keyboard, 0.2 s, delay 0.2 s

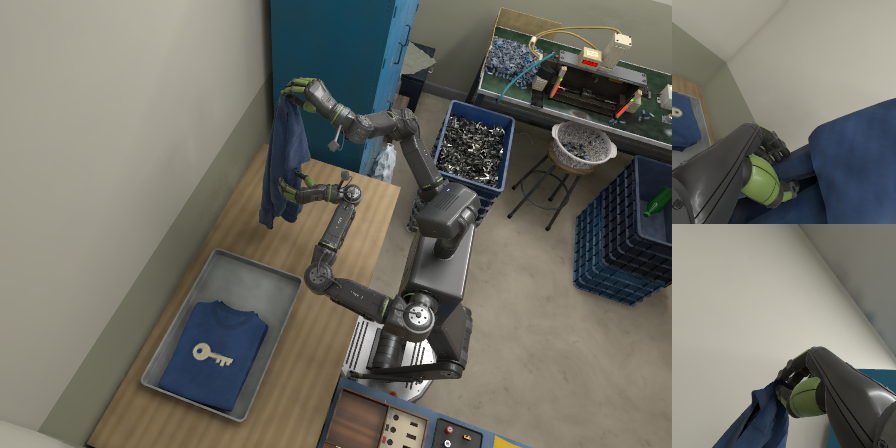R -52 900 991, -84 34 41, -31 -94 15, 0, tips 17 49 120, 24 59 126, 4 53 124, -12 50 122, -28 52 109. L -50 1197 934, -74 0 68, 68 0 74, 34, tips 15 -22 125, 21 -71 125, 4 -71 125, -12 -72 122, -27 -72 109. Base. Camera 2490, 8 84 53, 100 -9 0

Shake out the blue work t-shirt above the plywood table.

L> a1 x14 thumb 0 -3 0 index 0 3 0 middle 0 3 0 ring 0 3 0 little 0 1 0
